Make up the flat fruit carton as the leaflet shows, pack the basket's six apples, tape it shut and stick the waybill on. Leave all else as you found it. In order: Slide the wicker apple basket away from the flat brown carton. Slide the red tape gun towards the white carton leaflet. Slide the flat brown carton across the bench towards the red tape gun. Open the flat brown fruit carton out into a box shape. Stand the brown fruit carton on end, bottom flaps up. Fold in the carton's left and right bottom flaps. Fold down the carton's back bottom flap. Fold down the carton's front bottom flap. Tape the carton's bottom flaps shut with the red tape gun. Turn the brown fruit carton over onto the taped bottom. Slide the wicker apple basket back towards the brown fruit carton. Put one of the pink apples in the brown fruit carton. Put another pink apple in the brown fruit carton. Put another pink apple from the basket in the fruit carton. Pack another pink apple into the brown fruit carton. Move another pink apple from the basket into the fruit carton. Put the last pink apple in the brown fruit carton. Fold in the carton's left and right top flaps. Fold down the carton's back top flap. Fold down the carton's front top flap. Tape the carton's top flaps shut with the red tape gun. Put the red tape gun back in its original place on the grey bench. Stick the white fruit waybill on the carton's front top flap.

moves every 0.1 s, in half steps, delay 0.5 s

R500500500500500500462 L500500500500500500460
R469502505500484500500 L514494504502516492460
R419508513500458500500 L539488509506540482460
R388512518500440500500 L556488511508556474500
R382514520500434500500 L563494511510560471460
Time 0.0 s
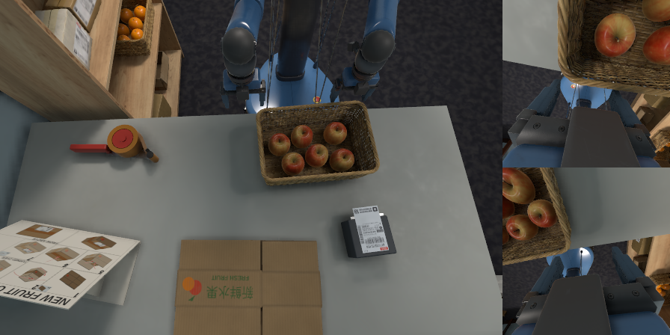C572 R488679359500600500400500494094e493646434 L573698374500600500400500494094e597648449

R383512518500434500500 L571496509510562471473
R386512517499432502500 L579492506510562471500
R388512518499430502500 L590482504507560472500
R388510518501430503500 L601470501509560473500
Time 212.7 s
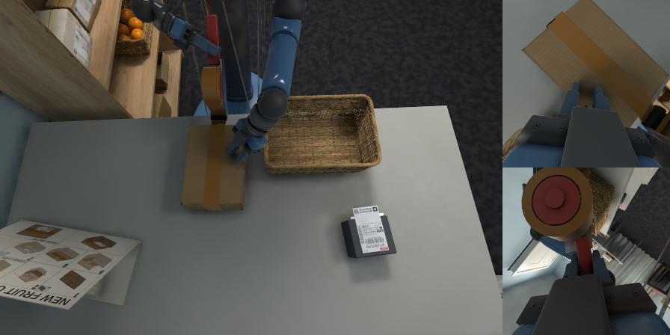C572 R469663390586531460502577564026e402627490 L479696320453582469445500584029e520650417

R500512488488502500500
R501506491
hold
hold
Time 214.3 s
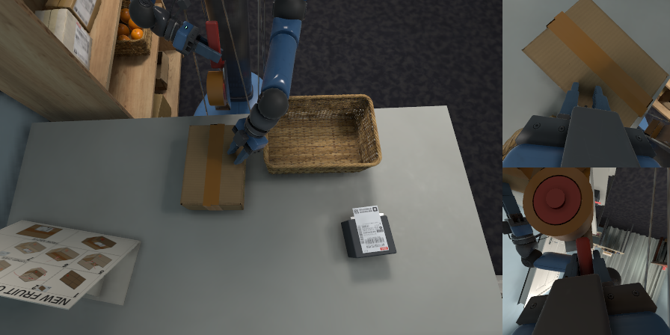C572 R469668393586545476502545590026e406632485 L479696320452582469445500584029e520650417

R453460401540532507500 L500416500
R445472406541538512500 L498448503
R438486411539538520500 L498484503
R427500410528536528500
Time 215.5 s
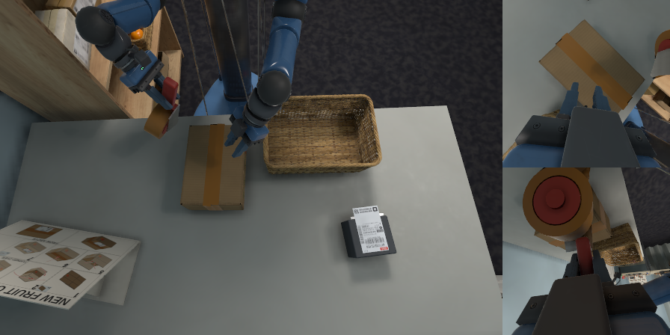C572 R438661345547581465542514590026e416651438 L479679320453583470445500583030e520650414

R460504470474464545500
R462502474476462546500
R466500476478462547500
R467496477479462548500
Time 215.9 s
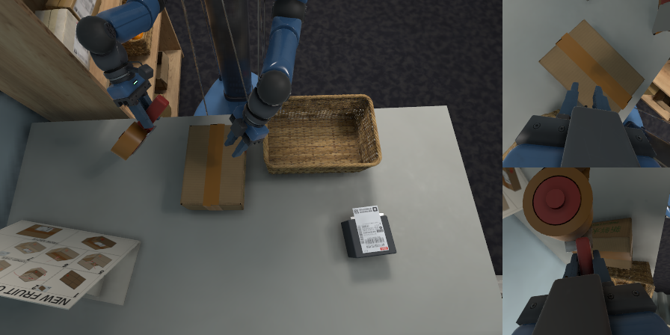C572 R424666334524583450517547587026e416652434 L479678320453583469445500583030e520650414

R471494479480462546500
R472492481482464547500
R473490482484464548500
R476488482485464549500
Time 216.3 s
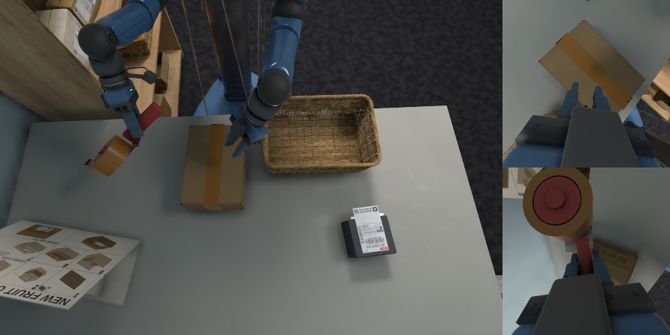C572 R415667326512578439469561573026e416651436 L479679320453583470445500583030e520650414

R476484482485466549500
R476480482486468552500
R474478481485470554500
R474472478481474554500
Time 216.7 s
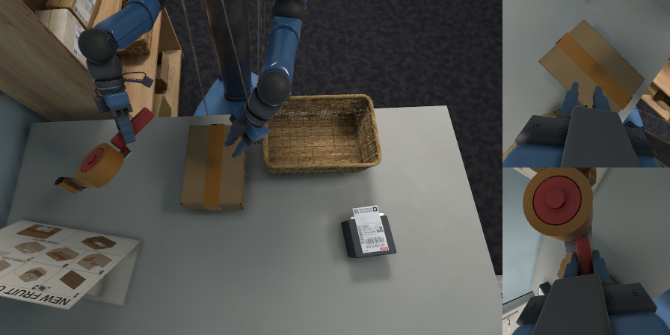C572 R409666322505573432435554553026e416651436 L479679320453583470445500583030e520650414

R473468480481480549500
R484478488488488530500
R497490498494496510500
hold
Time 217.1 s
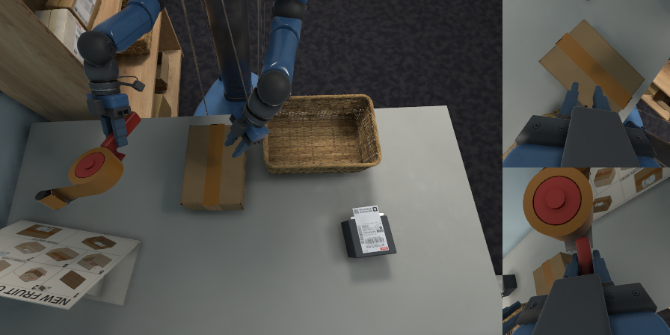C572 R404663318497567426408526528026e416651436 L479679320453583470445500583030e520650414

hold
hold
R500498500496500500500
B500504500
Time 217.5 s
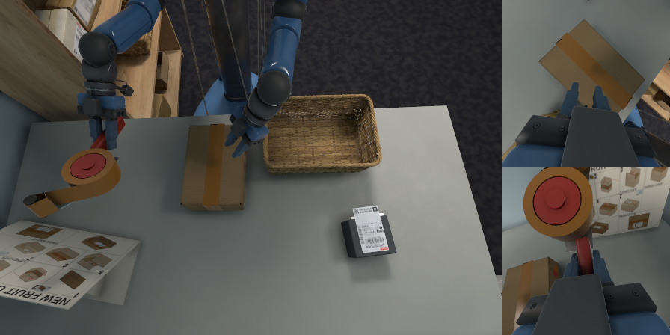C572 R399659314489557419401500513026e416651436 L479679320453583470445500583030e520650414

B501515500
R503494502 B503530500
B504541500
B504546500
B503544500
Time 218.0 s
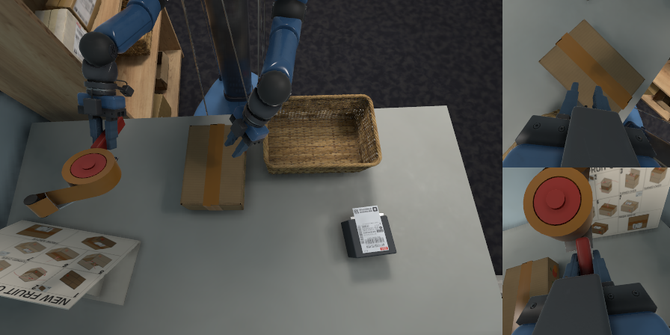C572 R399659314489557418401500514026e417651437 L479679320453583470445500583030e520650414

B503535500
B502520500
hold
hold
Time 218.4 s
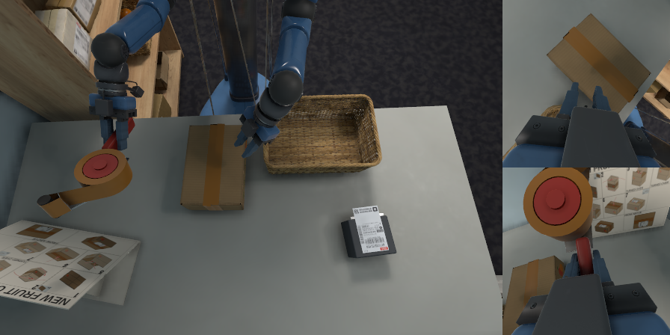C572 R409659313489557418401501514026e428651436 L489678320454583469445500583030e531650414

hold
hold
hold
hold
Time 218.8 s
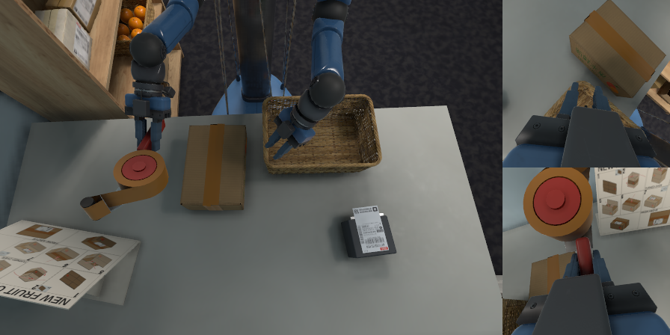C572 R429658313488556418401499514026e444651436 L509679319452582470445499583030e547650413

hold
hold
hold
hold
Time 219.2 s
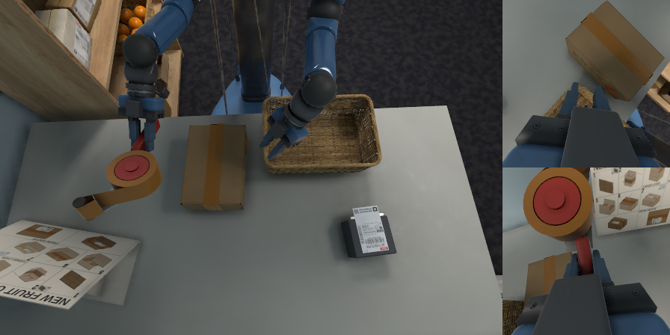C572 R424659313489557418401501514026e443651436 L504679319454583470445500583030e546650413

R451520513510516490500
R404540526524532479500
R389550528527536474500
R386554529527536474500
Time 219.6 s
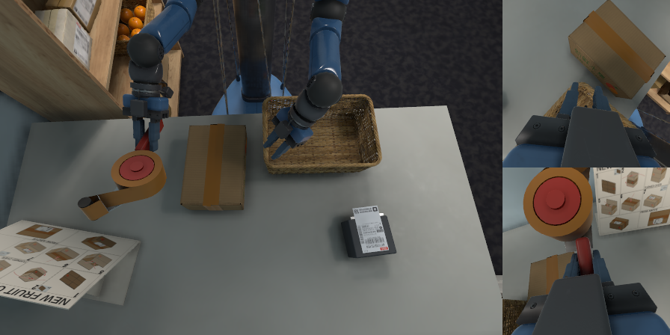C572 R426659313489557418401500514026e443651436 L507679319453583470445500583030e547650413

R385554531526538476500
R389554533527538477500
R389552536529538478500
R389548536530538480500
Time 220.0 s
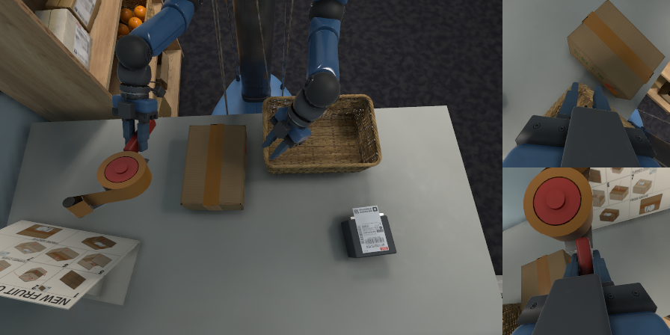C572 R412665316484568428405508529026e443652429 L506679319453583469445500583030e547650413

R390542534531536483500
R389540536531534483500
R388538535530532485500
R396540532525530489500
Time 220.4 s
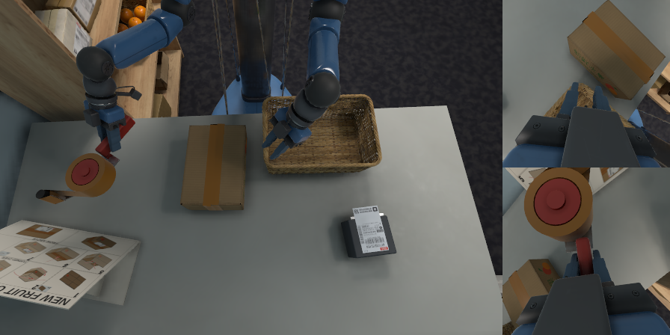C572 R387678323482585451420516557026e435651416 L506679319453583470445500583030e547650413

R436560528509520508500
R480584523492510526500
R510592519482502536500
R518582513479500541500
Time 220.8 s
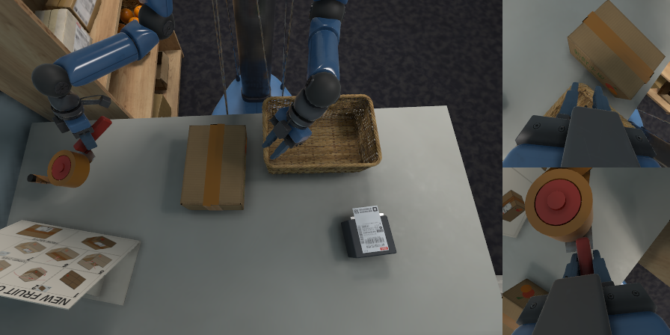C572 R363689330486597479441509580026e419645401 L506679319453583470445500583030e547650413

R517566507481500533500
R511552502489498524519
R504530500496498511500
hold
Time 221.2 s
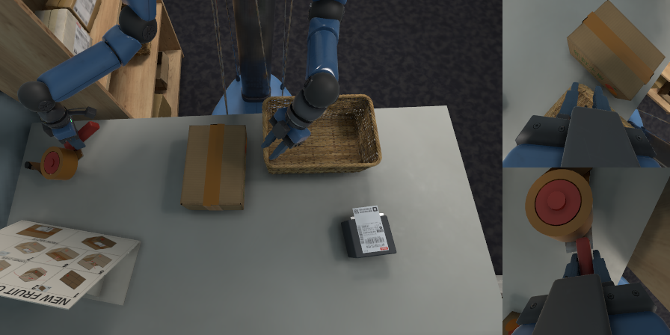C572 R350703335480597488452501588026e418645401 L506679319453583470445500583030e547650413

hold
R504500500499500497500
hold
hold
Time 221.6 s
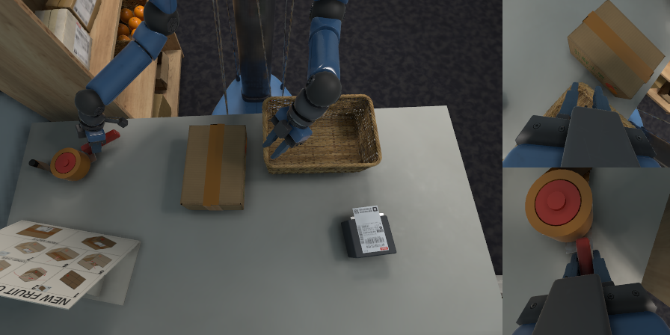C572 R353718337456586476452500588026e429649411 L506679319453583469445500583030e547650413

hold
hold
hold
hold
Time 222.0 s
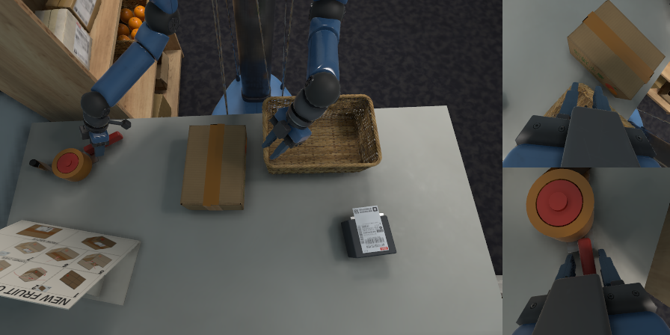C572 R353719337455586475452500588045e429649412 L506679319453583470445500583030e547650413

R501498503
hold
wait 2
R502504501510500483500
R504506505520500465500
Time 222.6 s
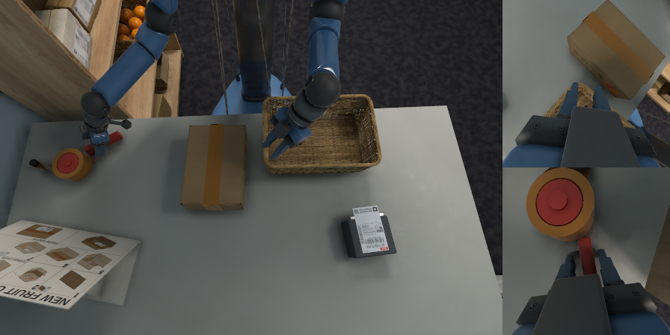C572 R353719337455586475452500588045e429650412 L506679319453583470445500583030e547650413

R504506505523500460500
R506508506521500459500
R507506504522500457500
R504502505522500462460
R503498502513500477460
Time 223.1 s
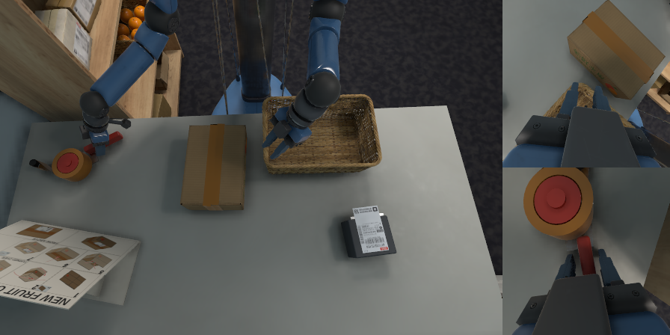C572 R354719338463591480452500588045e425648408 L506679319453583469445500583030e547650413

R502498501505500491460
R502498501501500498460
R500498500499500502473
hold
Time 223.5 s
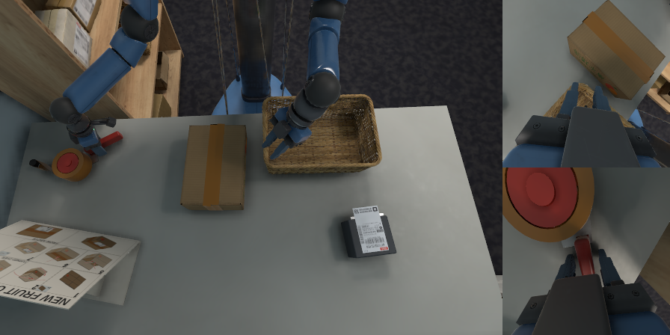C572 R355721339493600496452500588045e411640395 L506679319453583469445500583030e547650413

hold
hold
hold
hold
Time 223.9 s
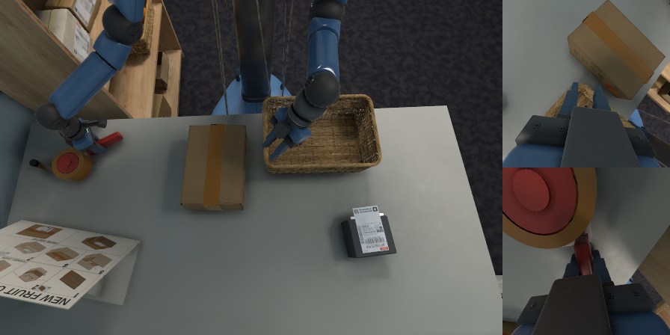C572 R355721339500600500452500588026e409638393 L506679319453583470445500583030e547650413

R500498500499474502500
R499496497499450502500
R499496497499444502500
R499496497499444502500
R498496499497444501500
R498496499497446501500
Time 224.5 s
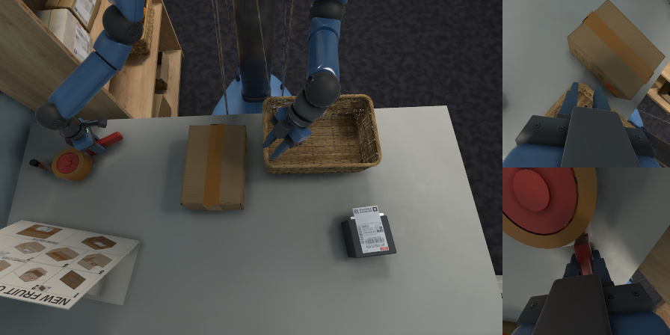C572 R355721339500600500452500588026e409638393 L506679319453583470445500583030e547650413

R499496497499446502500
R499496497499444502500
R498498499497444501500
R498498499497446501500
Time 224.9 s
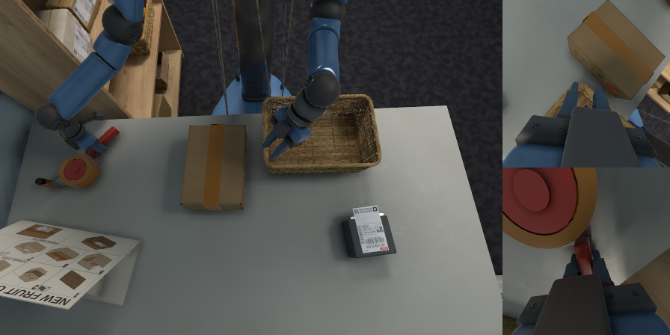C572 R355721339500600501420500560026e409638393 L506679319453583470445500583030e547650413

R501498498498446499500
R501498498498444499500
R500496500497444501500
R500496500499444502500
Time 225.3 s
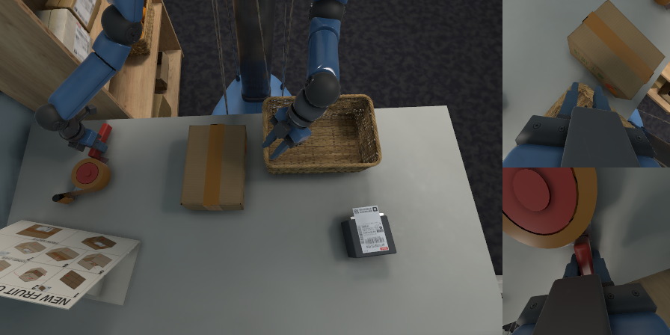C572 R355721338500600501401500516026e408638393 L506679319453583470445500583030e547650413

R499496497500444500500
R499498497498446499500
R501498498498446499500
R500498500498444499500
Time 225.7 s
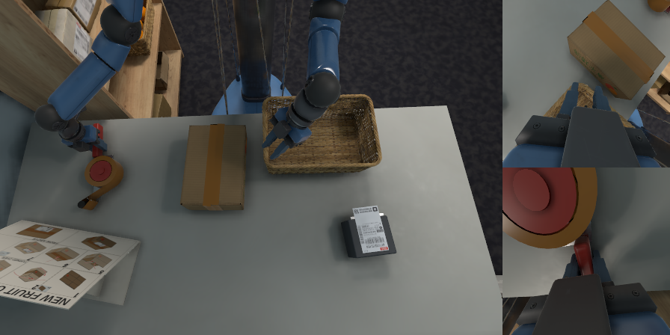C572 R355721338500600500403500478026e408638392 L506679319453583470445500583030e547650413

R500498500500444500500
R500498500500444500500
R501498498499444497500
R501496498499444497500
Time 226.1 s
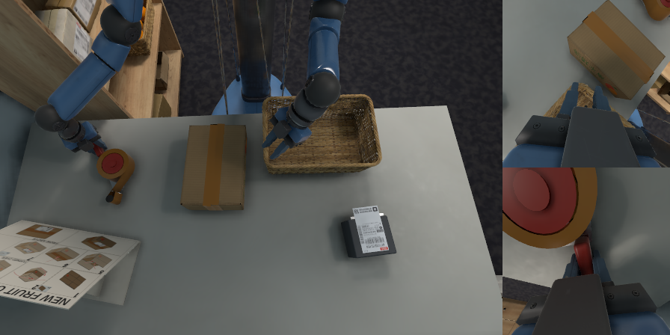C572 R355721337499600500424500435026e408638392 L506679319453583470445500583030e547650413

R501496498500446500500
R500498500500450500530
R500498500499468497500
hold
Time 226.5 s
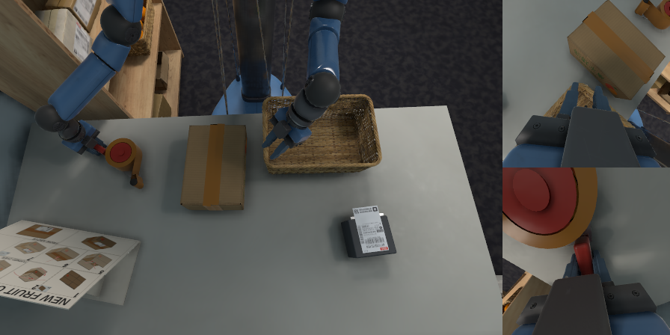C572 R355721337499600500455500411026e408638392 L506679319453583470445500583030e547650413

hold
hold
hold
hold
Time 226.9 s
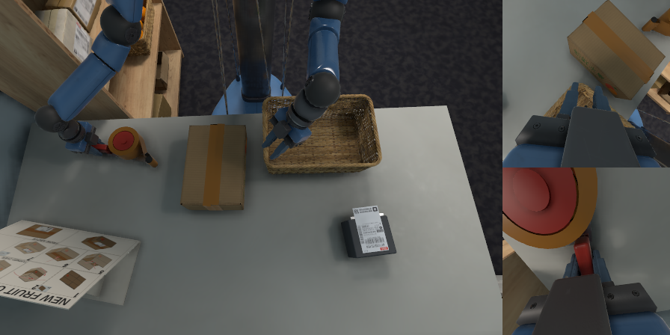C572 R355721337499600500495500400026e408637392 L506679319453583470445500583030e547650413

hold
R500494500
R500472500
R501448503
